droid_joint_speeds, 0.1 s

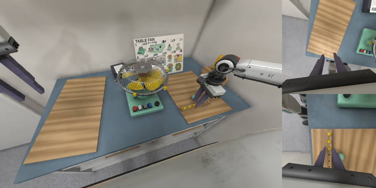R joints 90 84 -103 110 -94 78 -56, 374 -435 66, 0 0 -100, 99 -13 0, 26. L joints 125 52 -102 103 114 -101 -109, 420 260 314, 0 0 -100, 35 -94 0, 39. Torso joints 388. Base. Head -15 50. Camera 144 -21 533, 62 -17 -76, -27 -96 0

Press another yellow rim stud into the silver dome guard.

[-0.17, -0.11, -0.08, -0.11, -0.08, -0.23, 0.02, 0.79, 0.00, -0.01, 0.00, -0.01, 0.00, 0.00, 0.00, 0.70, 0.000, 0.000, 0.000, 0.00, 0.00, 0.00]
